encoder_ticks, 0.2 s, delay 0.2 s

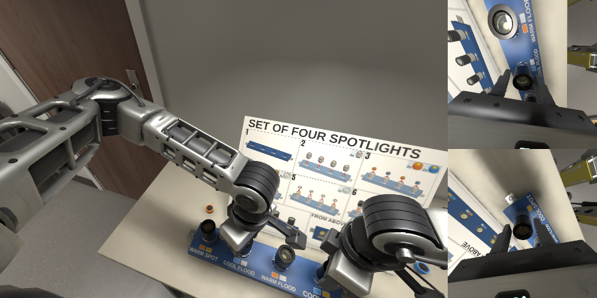R joints 68 52 -92 135 -113 86 19, 281 -159 73, 0 0 -100, -91 42 0, 48. L joints 85 18 -106 120 77 -77 -19, 291 21 73, 0 0 -100, -85 53 0, 48. Torso joints 428. Base. Camera 120 23 507, 71 20 -67, 27 -96 0
2827,2637,1002,3588,765,3030,2269,48,3017,2257,839,3408,2924,1173,1837,48,428,0,0,2048

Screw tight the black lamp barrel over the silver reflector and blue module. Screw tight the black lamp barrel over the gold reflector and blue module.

2878,2634,945,3587,774,2999,1699,48,2974,2266,876,3408,2900,1133,2409,48,428,0,0,2048
